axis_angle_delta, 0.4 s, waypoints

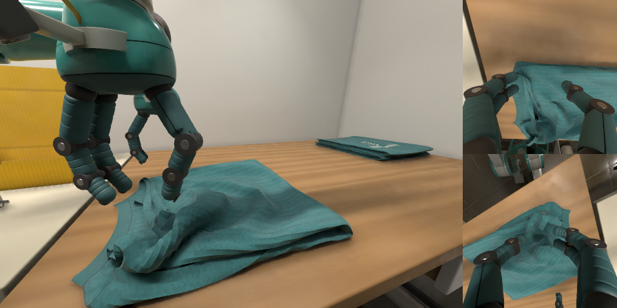R 343 90 108, 0 -1 -100, 12 99 -1, 43, tips 0 -31 146, 12 30 147, -12 29 147. L 552 153 85, -1 0 -100, 30 -95 0, 70, tips 0 44 146, 12 -43 147, -12 -42 147. Base. Head 0 15. Camera 192 0 181, 97 0 -26, 0 -100 0

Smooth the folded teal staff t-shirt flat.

right position: 1.1 -1.1 -0.1; rotation: 0.11 0.00 0.99 3.8; gripper: 5.1; thumb: 0.0 -0.4 0.0; index: 0.0 0.4 0.0; middle: 0.0 0.4 0.0
left position: -0.1 -0.4 -0.1; rotation: 1.00 0.00 0.03 0.5; gripper: 6.3; thumb: 0.0 -0.4 0.0; index: 0.0 0.3 0.0; middle: 0.0 0.3 0.0
base: 0.0 0.0 0.0
